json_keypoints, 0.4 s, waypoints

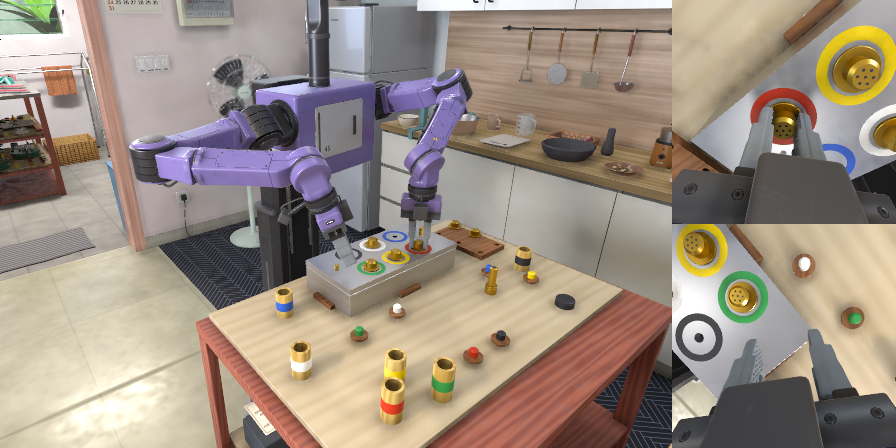R 428 -310 158, 24 29 -93, 77 -64 0, 47. L 460 -70 107, 1 0 -100, -86 -52 -1, 23. Base. Camera 1010 -970 634, -62 67 -42, 74 68 -1
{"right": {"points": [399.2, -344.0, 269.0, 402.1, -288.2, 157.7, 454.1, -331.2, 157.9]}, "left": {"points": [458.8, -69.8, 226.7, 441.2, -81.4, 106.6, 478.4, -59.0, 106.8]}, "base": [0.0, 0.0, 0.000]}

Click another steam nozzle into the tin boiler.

{"right": {"points": [403.4, -306.0, 279.1, 406.4, -250.2, 167.8, 458.3, -293.2, 168.0]}, "left": {"points": [459.8, -70.2, 230.0, 428.9, -88.7, 109.9, 491.0, -51.3, 110.0]}}
